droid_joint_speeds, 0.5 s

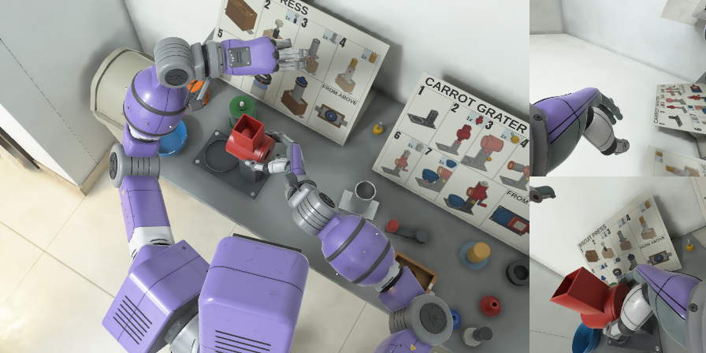R joints 94 3 -79 100 -138 47 -56, 407 304 187, -29 88 -39, 95 20 -26, 66, tips 15 8 125, 24 89 125, 6 88 125, -10 43 56. L joints 68 58 8 104 94 -68 -42, 519 323 406, 77 -20 -61, -30 72 -62, 37, tips 15 -20 125, 24 -73 125, 6 -73 125, -10 -40 66. Torso joints 467. Base. Camera 71 -55 1369, 24 24 -94, 69 -72 -1

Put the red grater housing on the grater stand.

[-0.08, 0.01, -0.04, -0.01, -0.09, -0.05, 0.00, 0.46, 0.000, 0.000, 0.000, 0.000, 0.000, 0.000, 0.000, 0.000, 0.000, 0.000, 0.000, 0.000, 0.00, 0.00, 0.00, 0.00, 0.00, 0.00, 0.00, 0.61, 0.000, 0.000, 0.000, 0.000, 0.000, 0.000, 0.000, 0.000, 0.000, 0.000, 0.000, 0.000, 0.000, 0.000, 0.000, 0.000]
